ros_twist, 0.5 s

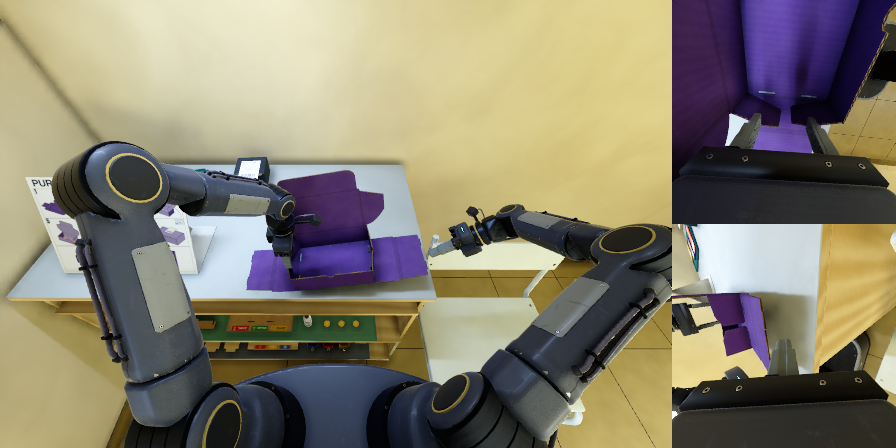R 493 -297 68, -3 77 -64, 2 -64 -77, 0. L 481 138 79, 1 0 -100, -100 -3 -1, 65. Base. Head 0 50. Camera 50 -2 741, 64 0 -77, 0 -100 0

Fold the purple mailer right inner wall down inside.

right_twist: {linear: {x: -0.006, y: 0.026, z: -0.065}, angular: {x: 0.00, y: 0.00, z: -0.02}}
right_gripper: {position: 0.000}
left_twist: {linear: {x: 0.000, y: -0.001, z: 0.000}, angular: {x: 0.00, y: 0.00, z: 0.00}}
left_gripper: {position: 0.065}
cmd_vel: {linear: {x: 0.000, y: 0.000}, angular: {z: 0.000}}
head: {pan: 0.00, tilt: 0.00}
